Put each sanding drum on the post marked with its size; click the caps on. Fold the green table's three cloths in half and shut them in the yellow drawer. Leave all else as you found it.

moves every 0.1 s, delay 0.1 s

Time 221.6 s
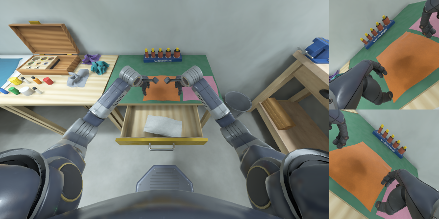C556 R525631376500600504490496599048t515516624i524578625m507578625r490540566l479539559e577613295 L474631376500600503489503401047t515484625i524422626m507422626r490460566l478461560e419609296 E500556

R485499499e495495507 L485499499 B500484500
R485499499 L486499499 B500485500
R486499499 L486500499 B500486500
R486499499 L486500499 B500486500
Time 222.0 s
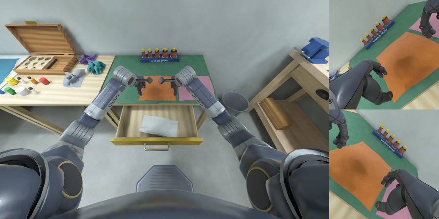C556 R518631376500600504490496599048t515516624i524578625m507578625r490540566l479539559e574611298 L467631376500600503489503401047t515484625i524422626m507422626r490460566l478461560e416609293 E500556

R487499499 L486499499 B500486500
R487499499 L487499499 B500487500
R488500499 L488499499 B500487499
R488500499 L488499499 B500487499
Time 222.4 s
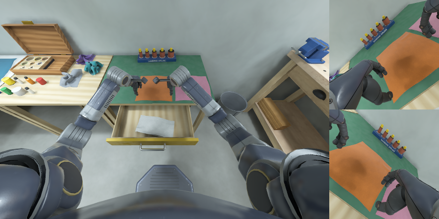C556 R512631376500600504490496599048t515516624i524578625m507578625r490540566l479539559e571610300 L461631376500600503489503401047t515484625i524422626m507422626r490460566l478461560e413610290 E500556

R489499499 L489500499 B500488500
R490499499 L489500499 B500489501
R490499499 L489499499 B500490500
R490499499 L491499499 B500490500
